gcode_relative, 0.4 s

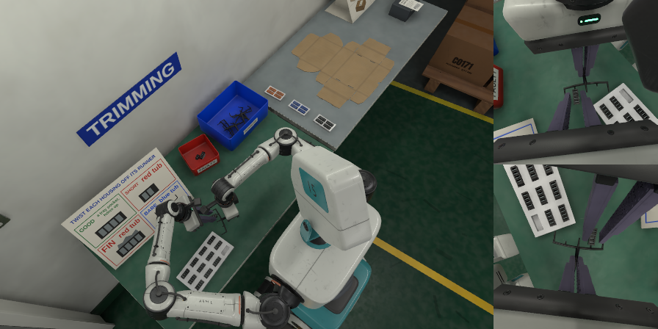R 406 47 858, 0 0 -100, 91 -41 0, 6. L 459 98 868, -20 -45 -87, -91 41 0, 23. Base. Camera 22 319 2141, 33 -34 -88, -77 -63 -4

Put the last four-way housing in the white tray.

T1 G91 G1 X0.0 Y0.0 Z0.0 A0.0 B0.0 C0.0 S0.5
T2 G91 G1 X0.2 Y-1.8 Z-4.6 A-0.6 B0.4 C0.0 S0.0
